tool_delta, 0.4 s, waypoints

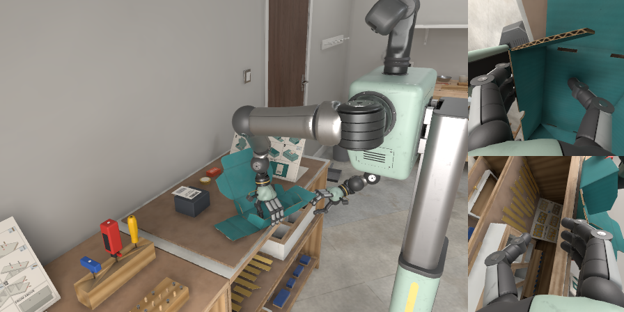R 354 867 1354, -89 34 -29, -33 -94 -9, 50, tips 0 -35 145, 23 33 147, 0 33 147, -23 33 147. L 117 794 1164, 14 97 -19, -59 24 77, 76, tips 0 46 144, 23 -47 147, 0 -48 147, -23 -47 147. Base. Camera 1654, -1 40 92, 100 3 0

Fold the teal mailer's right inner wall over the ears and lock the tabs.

R500500500500500500499t500500500i500499500m500500500r500500500 L500498507503500500490t500505501i500515501m500515501r500515501
